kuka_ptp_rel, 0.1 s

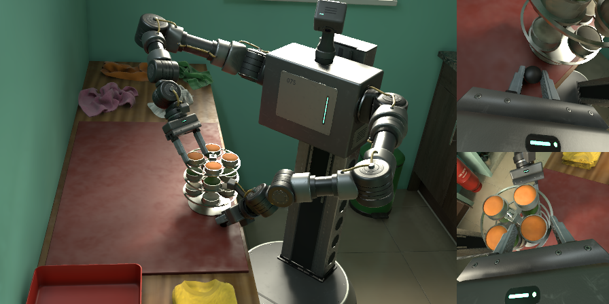R joints 117 51 -120 119 -29 19 -95, 495 -162 194, 10 70 -71, 99 -14 0, 67. L joints 85 23 -104 94 -34 15 -114, 518 -14 39, -10 -70 -71, -99 14 0, 32. Torso joints 661. Base. Camera 1662 794 1083, -71 -50 -50, -61 79 8

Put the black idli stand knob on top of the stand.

R: PTP_REL {A1 0.21, A2 -0.03, A3 0.11, A4 0.02, A5 -0.10, A6 0.13, A7 0.22}
L: GRIP(24.5)
